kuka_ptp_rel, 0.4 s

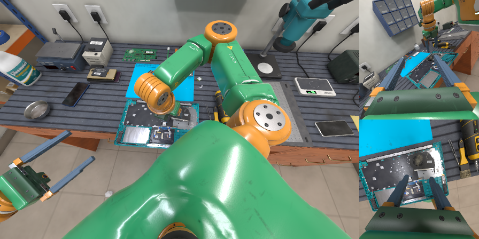R joints 90 38 -91 138 -96 106 162, 278 -156 874, 15 -26 -95, -89 -46 -1, 56. L joints -1 53 4 104 -43 76 -96, 317 120 969, 11 -99 -7, -95 -8 -31, 80. Torso joints 734. Camera 98 -39 1280, 32 -27 -91, -65 -76 0

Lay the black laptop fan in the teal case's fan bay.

R: PTP_REL {A1 3.08, A2 0.26, A3 -0.78, A4 1.03, A5 2.67, A6 -1.01, A7 0.81}
L: PTP_REL {A1 0.00, A2 0.07, A3 0.04, A4 0.06, A5 0.06, A6 -0.04, A7 0.06}
